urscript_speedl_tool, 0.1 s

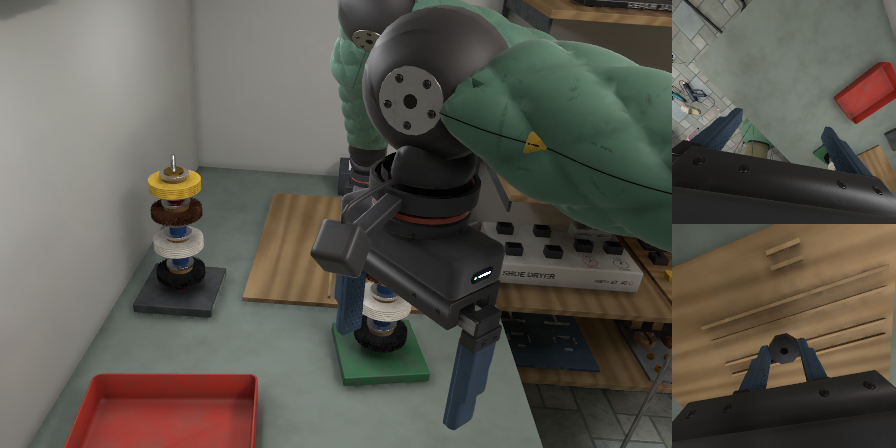R 101 686 1246, 0 100 0, -12 0 -99, 38. L 66 302 349, 0 100 0, -61 0 79, 110. Base. Camera 777, 3 48 88, 100 -6 0

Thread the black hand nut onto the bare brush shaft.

speedl(in_tool([-0.035, 0.022, -0.153, 0.00, 0.01, -0.21]), a=5) # right
rq_move(254) # right
speedl(in_tool([0.000, 0.000, 0.000, 0.00, 0.00, 0.00]), a=5) # left
rq_move(0) # left
set_base([0.000, 0.000, 0.00])
